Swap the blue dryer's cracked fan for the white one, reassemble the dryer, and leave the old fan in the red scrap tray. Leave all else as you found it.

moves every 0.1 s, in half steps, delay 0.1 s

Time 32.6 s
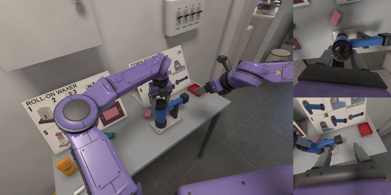C542 R558604376467572561588500548070e655554315 L508619367500600500584501554058e454561303

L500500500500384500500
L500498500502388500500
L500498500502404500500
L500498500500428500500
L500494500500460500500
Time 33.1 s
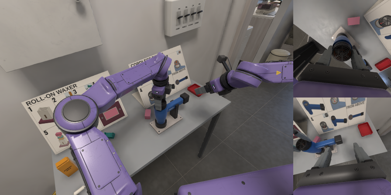C542 R558604376467572561588500548070e655554315 L508619367500600500527500596058e454562303

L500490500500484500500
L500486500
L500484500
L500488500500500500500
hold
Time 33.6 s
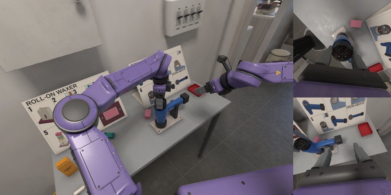C542 R558604376467572561588500548070e655554315 L508616367500600500520500598059e454561303

hold
hold
L500484500500504500500
L498466498500510500500
L494454498500522500500
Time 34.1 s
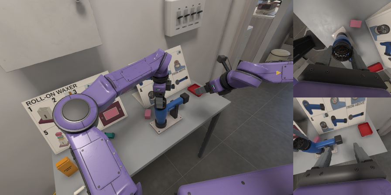C542 R558604376467572561588500548070e655554315 L508613367500600500522500597058e455559302

L486456497500532500500
L468478495500540500500
L448500492500542500500
L436518490498542500500
L432524488498542500500
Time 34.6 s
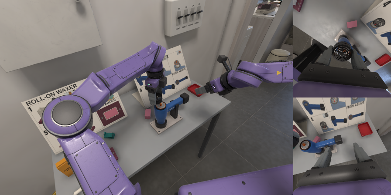C542 R558604376467572561588500548070e655554315 L499609366500600500551500586058e450558298

L434528488500542500500
L438530490500544500500
L442534490500544500500
R496500500500500500492 L446538492500542500500
R480498497500498500500 L452546492500542502500
